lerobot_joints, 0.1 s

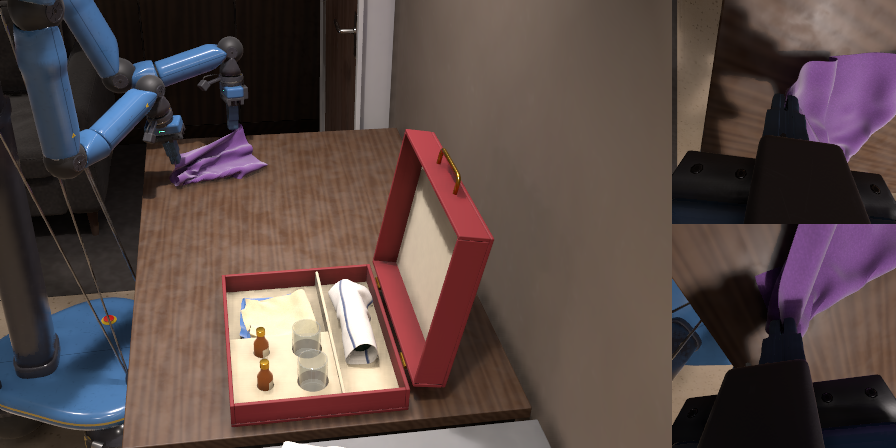R joints -49 -5 112 -5 -95 -29, 338 50 76, 21 11 -97, 95 -24 18, 2. L joints 6 15 90 8 -106 5, 516 233 77, -2 -13 -99, 16 -98 13, 2. Torso joints 733. Base. Camera 338 -2077 1172, 18 83 -53, 98 -20 1
{"right_j1.pos": -48.7, "right_j2.pos": -4.8, "right_j3.pos": 112.3, "right_j4.pos": -4.7, "right_j5.pos": -94.6, "right_j6.pos": -28.8, "right_grip.pos": 2, "left_j1.pos": 6.0, "left_j2.pos": 14.5, "left_j3.pos": 89.8, "left_j4.pos": 7.6, "left_j5.pos": -106.4, "left_j6.pos": 5.0, "left_grip.pos": 2, "t1.pos": 733.1, "forward.pos": 0.0, "left.pos": 0.0, "turn_left.pos": 0.0}

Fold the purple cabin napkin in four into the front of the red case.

{"right_j1.pos": -45.6, "right_j2.pos": -5.0, "right_j3.pos": 114.7, "right_j4.pos": -4.2, "right_j5.pos": -93.8, "right_j6.pos": -32.8, "right_grip.pos": 0, "left_j1.pos": 7.6, "left_j2.pos": 15.2, "left_j3.pos": 91.2, "left_j4.pos": 10.2, "left_j5.pos": -108.1, "left_j6.pos": 11.9, "left_grip.pos": 5, "t1.pos": 733.1, "forward.pos": 0.1, "left.pos": 0.0, "turn_left.pos": 0.0}
